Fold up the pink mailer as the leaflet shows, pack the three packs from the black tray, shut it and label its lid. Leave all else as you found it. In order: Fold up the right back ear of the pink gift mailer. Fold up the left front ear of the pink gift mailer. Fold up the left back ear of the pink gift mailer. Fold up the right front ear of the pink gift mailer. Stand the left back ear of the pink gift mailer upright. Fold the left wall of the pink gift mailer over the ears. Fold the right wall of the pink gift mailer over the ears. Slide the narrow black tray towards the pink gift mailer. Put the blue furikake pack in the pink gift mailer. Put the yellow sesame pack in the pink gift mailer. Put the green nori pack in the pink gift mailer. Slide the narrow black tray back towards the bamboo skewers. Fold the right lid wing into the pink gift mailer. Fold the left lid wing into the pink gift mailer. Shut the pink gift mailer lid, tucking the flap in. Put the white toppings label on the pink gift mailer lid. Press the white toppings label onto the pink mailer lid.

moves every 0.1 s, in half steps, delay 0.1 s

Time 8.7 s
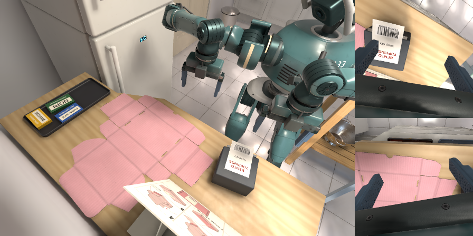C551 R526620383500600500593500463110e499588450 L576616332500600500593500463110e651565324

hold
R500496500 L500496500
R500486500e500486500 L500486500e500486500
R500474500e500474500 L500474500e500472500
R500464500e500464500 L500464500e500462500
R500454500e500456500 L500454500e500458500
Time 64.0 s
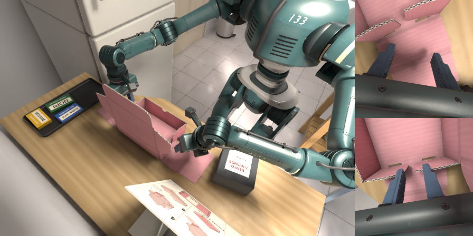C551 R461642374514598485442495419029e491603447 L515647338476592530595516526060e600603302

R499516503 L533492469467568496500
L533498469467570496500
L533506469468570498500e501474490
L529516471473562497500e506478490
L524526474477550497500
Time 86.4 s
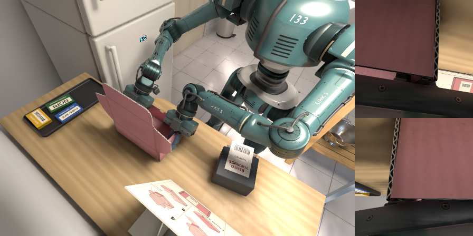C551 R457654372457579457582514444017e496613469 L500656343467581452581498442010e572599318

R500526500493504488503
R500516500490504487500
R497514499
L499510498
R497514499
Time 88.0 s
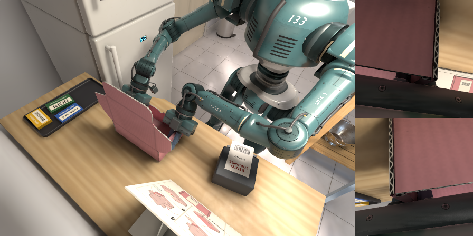C551 R457654371466580451582499442010e495613471 L500656342468581451582498442010e571598318

R534502510500516500500 L509500492500516500500
R548502514500522500500 L513498487500522500500
R559500517501528502500 L515498486500528500500
R562500519501530502500 L515498486498530501500e534480464
R561500517500528500500 L515498489498530501500
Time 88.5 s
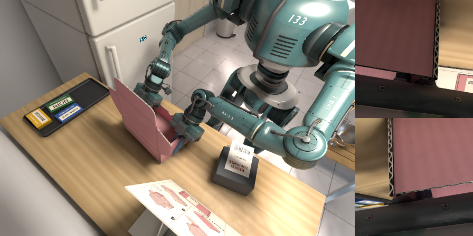C551 R468654375457580459568499427009e499617473 L503656339459581459568498427010e578597311

R556500516500526500500 L513498490500526500500
R541500511500518500500e508512490 L510498494500518500500
R529498506500512500500 L507500496500512500500
hold
R504500500 L500500500
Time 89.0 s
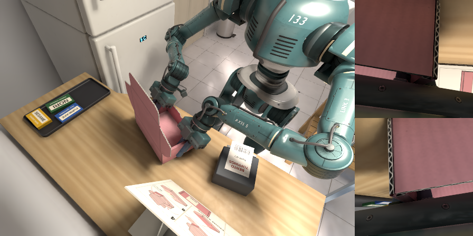C551 R479654379451581467553498416009e502621472 L507656336452581467554498416010e586593304

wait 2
R501500497503500501521 L498500501498500501521
R499502498 L497500499
hold
R498498501500500500515 L499498498499500498515
R505478504500500496500 L506478503503500498500
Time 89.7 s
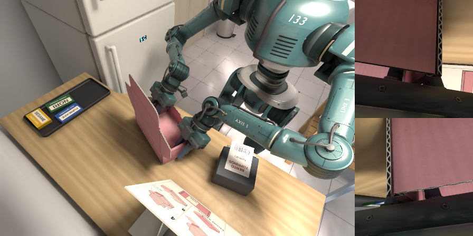C551 R479654379451581468554499416030e502621471 L506655336451581467554498416030e586593304

R513450511500500493500 L515456510507500496504
R517416518501500495500 L521444513
R508398530502500496500 L521438513502500499500e505466488
R475424561509494495500 L523438507502504499500
R440466587516488491490 L524438497500512500500
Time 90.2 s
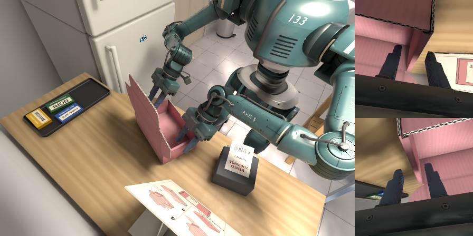C551 R482638383454583468554497416036e499617472 L510644339453583470553499415040e588587301

R413496588519484489500 L526440485499532498500
R396514572522482487500 L529444474498552497500
R388524538522482487500 L529450467498560497500
R381528510523484489500 L524450462500560496500
R382528493522484490500 L515450463500556496500
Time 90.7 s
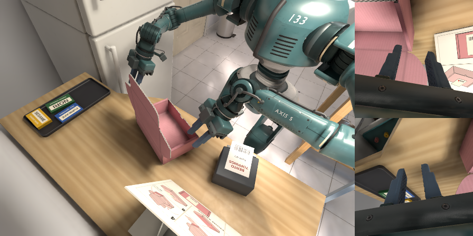C551 R458636402467592477566505425026e495605485 L518628334447584487521498402040e605577293

R391526485522484490500 L508454465499552498500
R408522485518486492500 L500458472499546498500
R424518485515488494500 L496464477499538498500e512480497
R431516485514490496500 L493470483499534498500
R436514486512490497500 L491470484499534498500
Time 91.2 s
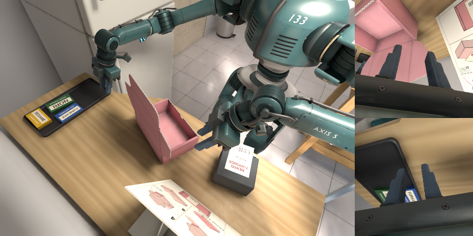C551 R430642398479597490577510437026e488599463 L520615326449585512475498403040e617570290

R460510491508494498500 L483464480498542497500
R485504495504498500500 L471456475498552497500
L458464476498560497500
L446482479498560497500
L441508486499552498500
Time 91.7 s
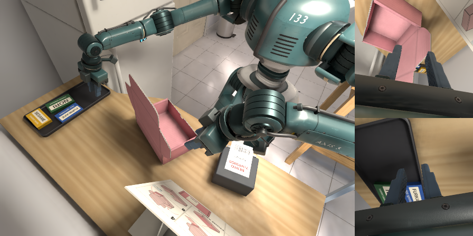C551 R421644396481598495580512441026e487594449 L513605320461586532436499423040e609568291

L444528491499540498500
L464524493499522498500
L486510496
L499502498498500501500
hold
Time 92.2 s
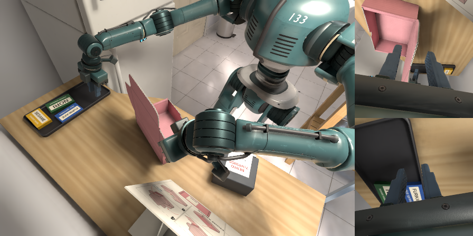C551 R421645396481598495580513441026e487594450 L502608318474587542415501447040e591570297

hold
hold
L502500499
R501498502 L503500501
L503500501
hold
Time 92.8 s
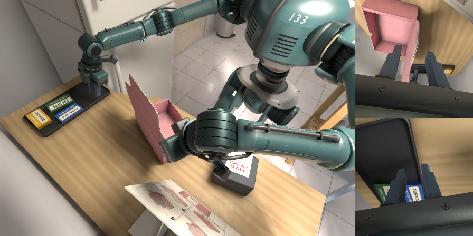C551 R421644396481598495580513441026e487594450 L502608318474587542416500446040e591570297

hold
R500532500
R498562501500502500500
R498560501
R499538498500500500494
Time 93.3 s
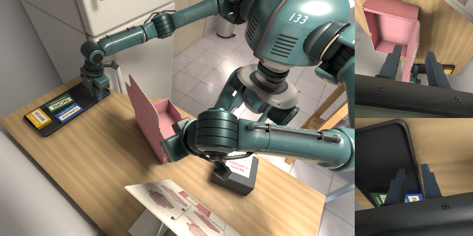C551 R421653397481598496579512440026e488596448 L502608318474587542416500446040e592570297

R502518499
R503506501500500500494
R500500500500500500494
hold
R500498500500500500495
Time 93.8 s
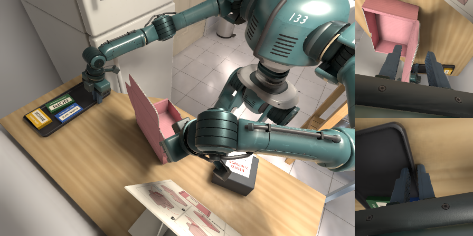C551 R421656396481598495579513440014e489597447 L502608318474587542416500446040e592570297

hold
R500500500500500500497
hold
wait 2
R500500500500500500497
hold
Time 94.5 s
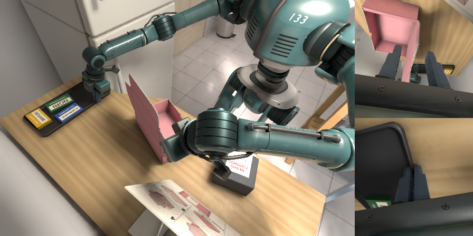C551 R421656396481598495579512440004e489597447 L502608318474587542416500446040e592570297

R505502501
R515502505501500502504
R528502512
R540502516
R554502517e504524570
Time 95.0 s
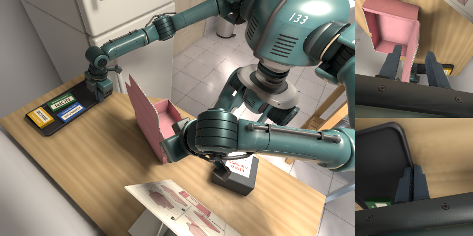C551 R424656397481598495579513440004e489600452 L502608318474587542416500446040e592570297

R565502520
R574502519
R580502518
R582502512500500500500e507510531 Le500490500
R581502508e514512543
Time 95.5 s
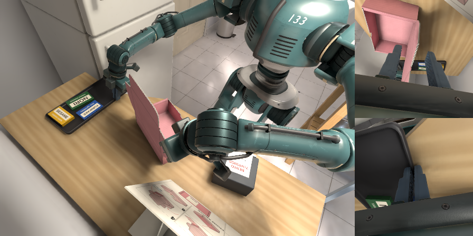C551 R442656402481598495579513440005e492606470 L502608318474587542416500446040e592570297

R577502506
R572500504
R562500503502504499504
R549500501
R536502498
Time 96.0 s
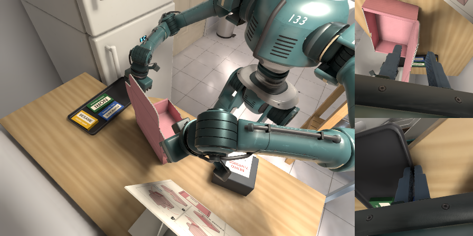C551 R462656404481598495580513441005e495609479 L502608318474587542416500446040e592570297

R522500498500498500519
hold
R502500499
hold
hold
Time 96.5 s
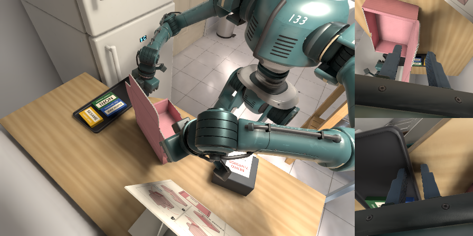C551 R468656403481598495579513441024e496610479 L502608318474587542416500446040e592570297

hold
R500496500500500500507
R500476500
R497454502500496500540
R481446518502470496540
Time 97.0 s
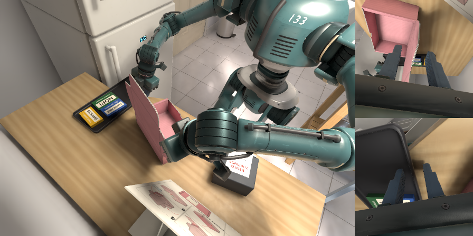C551 R468653403481598495580513441035e495609479 L502608318474587542416500446040e592570297

R461452532508442493540
R444464526508430490540
R430474511508426490540
R422482497507426491540
R425490486507426491534
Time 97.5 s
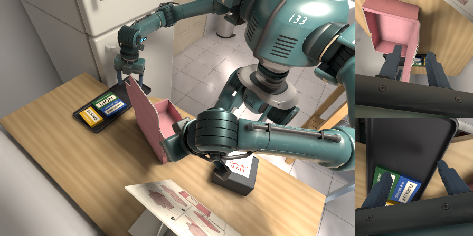C551 R454642408490599492599510495080e491600481 L502608318474587542416500446040e592570297

R428494473508426493500
R432496463508428493500
R439498459508432493500
R444500461507438496500
R459500470505452497500
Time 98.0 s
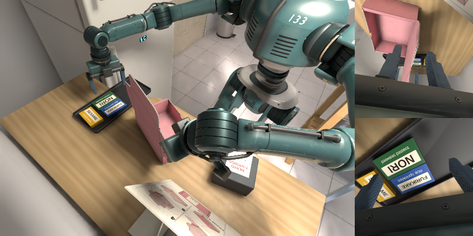C551 R435641399501600496581502558109e486593460 L502608318474587541416500446040e592570297

R483500487
R495502496501494502500
hold
hold
R523516475500496500500
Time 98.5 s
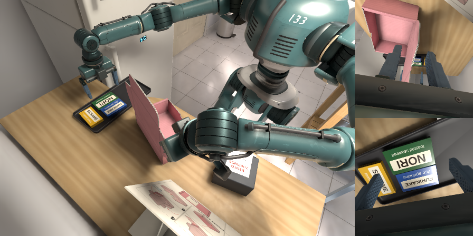C551 R431641397502600497571501570109e486589449 L502608318474587542416500446040e592570297

R542532457500494500500
R544544456500494500500
R531548466498494501500
R517544481
R506536494
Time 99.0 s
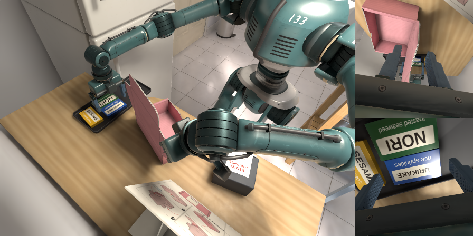C551 R440651387502600497568501574109e488594447 L502608318474587542416500446040e592570297

R500530500
R501528502500500500497
R501518502
R500506500500500500497
hold
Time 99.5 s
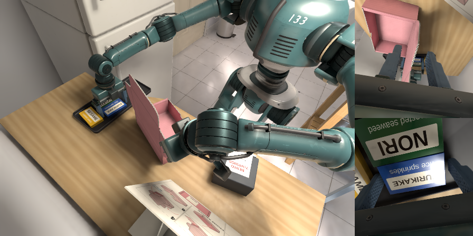C551 R440657387501600497568502574103e489598445 L502608318474587542416500446040e592570297

R498500501502500499497
hold
R500500500500500500497
hold
R500500500500500500497
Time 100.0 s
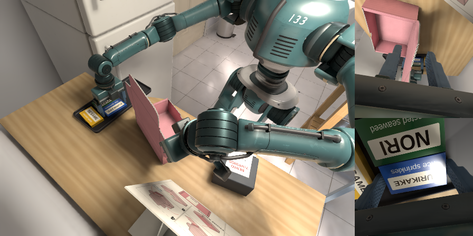C551 R440657387502600497568501574097e489597445 L502608318474587542416500446040e592570297

hold
R500502500500500500497
hold
R501500502500500500497
hold
hold
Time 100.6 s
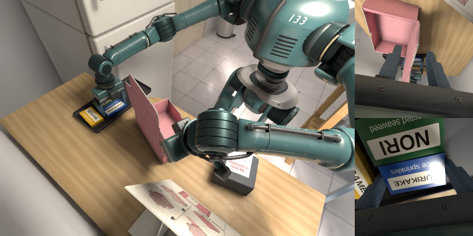C551 R440657387502600497568501574094e489597445 L502608318474587542416500446040e592570297

hold
R499484498500500500497
R499464503
R509444523e484482544
R524434544500502500500
R540444560500512500500
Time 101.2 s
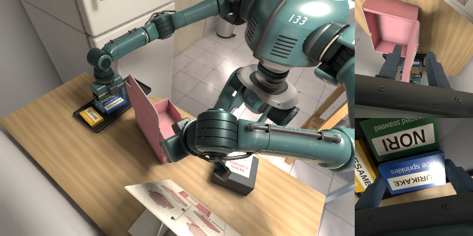C551 R441650389501600497568501574093e487595450 L502608318474587542416500446040e592570297

R557456566502528499500
R575468560501558497500
R587474546501586497500
R594480521502596499500
R596482494502598499500e510518517
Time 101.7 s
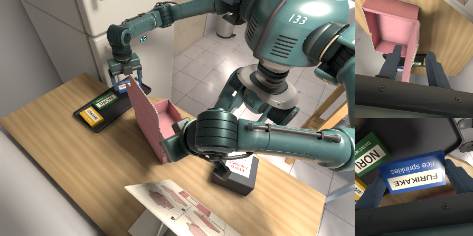C551 R458638405501600497592500540093e488597474 L502608318474587542416500446040e592570297

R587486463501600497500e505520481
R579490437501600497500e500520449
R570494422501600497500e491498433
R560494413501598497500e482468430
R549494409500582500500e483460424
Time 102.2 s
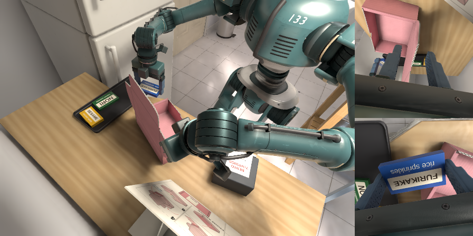C551 R480635394501600497587498450093e489601468 L502608318474587542416500446040e592570297

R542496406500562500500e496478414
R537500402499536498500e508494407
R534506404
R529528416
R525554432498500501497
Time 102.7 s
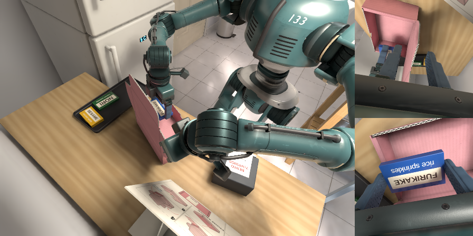C551 R492635369502600498554497416091e489595444 L502609318474587542416500446040e592570297

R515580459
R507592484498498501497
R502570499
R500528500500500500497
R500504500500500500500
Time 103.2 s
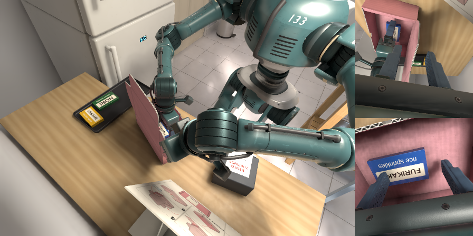C551 R496653358502600497554497416086e495603436 L502608318474587542416500446040e592570297

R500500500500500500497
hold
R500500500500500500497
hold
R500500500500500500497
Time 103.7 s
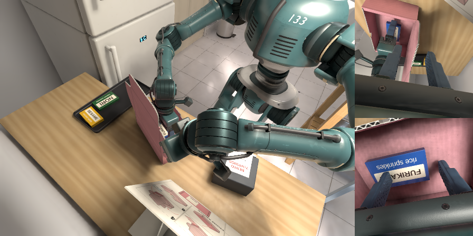C551 R496654358502600497553497416077e495603435 L502608318474587542416500446040e592570297

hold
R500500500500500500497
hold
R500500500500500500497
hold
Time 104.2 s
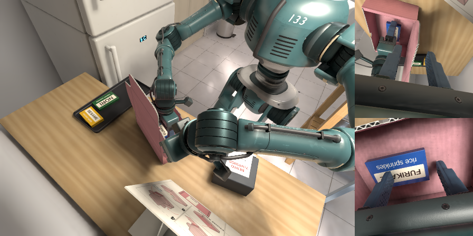C551 R496654358502600497553497416071e495603435 L502608318474587542416500446040e592570297

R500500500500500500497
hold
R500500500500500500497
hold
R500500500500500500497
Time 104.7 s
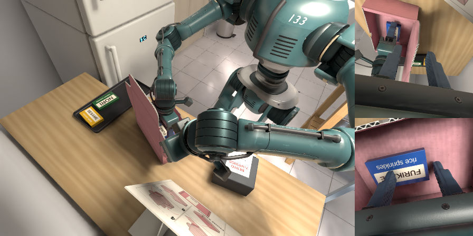C551 R496654358502600497553497416062e495603435 L502608318474587542416500446040e592570297

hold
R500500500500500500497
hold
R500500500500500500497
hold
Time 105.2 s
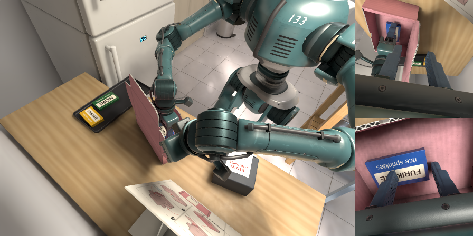C551 R496654358502600497553497416056e495603435 L502608318474587542416500446040e592570297

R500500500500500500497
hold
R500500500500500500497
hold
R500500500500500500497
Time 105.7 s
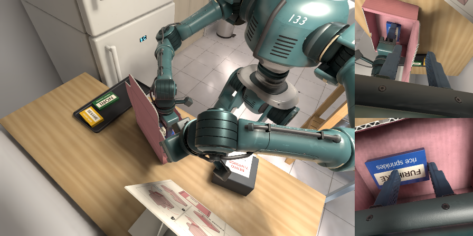C551 R496654358502600497553497416047e495603435 L502608318474587542416500446040e592570297

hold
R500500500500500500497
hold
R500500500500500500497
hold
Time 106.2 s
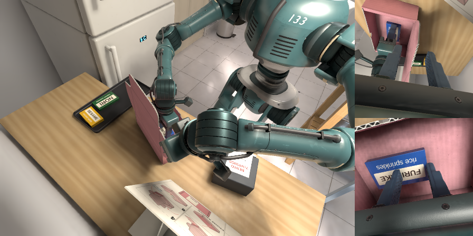C551 R496654358502600497553497416041e495603435 L502608318474587542416500446040e592570297

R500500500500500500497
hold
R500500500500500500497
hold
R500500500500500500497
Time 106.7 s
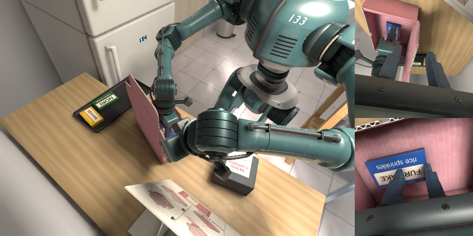C551 R496654358502600497553497416032e495603435 L502608318474587542416500446040e592570297

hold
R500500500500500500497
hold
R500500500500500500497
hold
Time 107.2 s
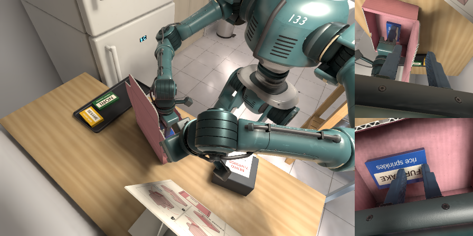C551 R496654358502600497553497416026e495603435 L502608318474587542416500446040e592570297

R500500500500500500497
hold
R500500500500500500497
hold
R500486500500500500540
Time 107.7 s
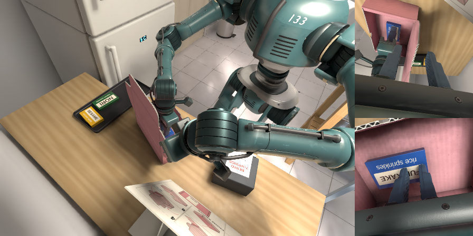C551 R496654358502600497553497416017e495603435 L502608318474587542416500446040e592570297

R498434501500500500540
R494390510500500500540 L502502499
R481394543500500500540
R464426577498500501540e462460573
R448464600496498505540e462462608
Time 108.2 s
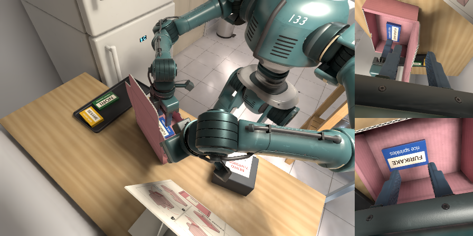C551 R494635363501600497554497416050e491597438 L503609318474587542416500446040e592570297

R440494612494494506540e474480626
R432508609493492509536
R420512605493490511500
R413512593491490512500
R403514580491490512500
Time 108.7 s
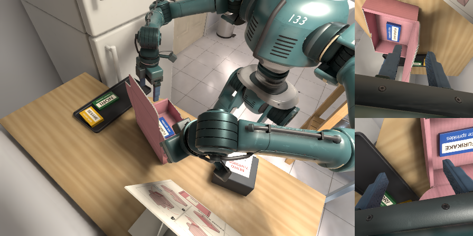C551 R477632391494599490559496419095e486591470 L502609318474587542416500446040e592570297

R390516553491490512500
R381516523491492512500
R378518493489492513500
R382518465489490513500
R390518439489490513500
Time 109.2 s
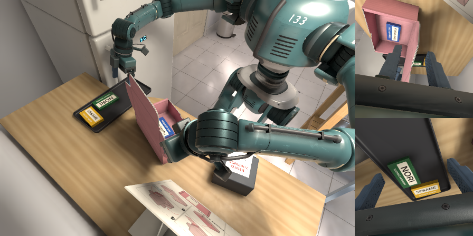C551 R446636402484597480566495425104e487591481 L502609318474587542416500446040e592570297

R408522419489490513500
R435528397490490515500
R466528395492492514500
R488516433 L500500500
R498504473
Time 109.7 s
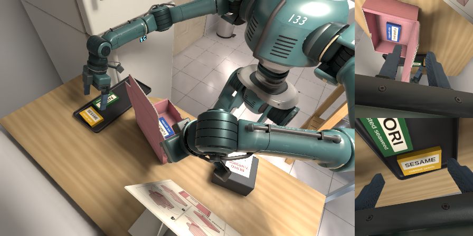C551 R424643380475592469573497432104e486593456 L502609318474587541416500446040e592570297

R501500495498500501500
hold
hold
hold
hold
